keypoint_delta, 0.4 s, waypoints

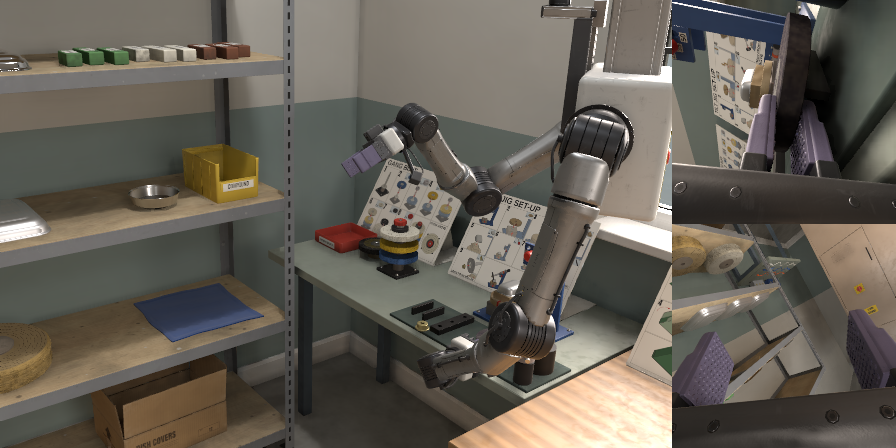R 51 385 1497, -79 49 -37, 21 -35 -91, 94. L 389 858 1541, 80 0 60, 0 100 0, 16. Base. Camera 888, 1 33 94, 100 -2 0

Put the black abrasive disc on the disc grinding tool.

R500500500 L457371479505483495505515495
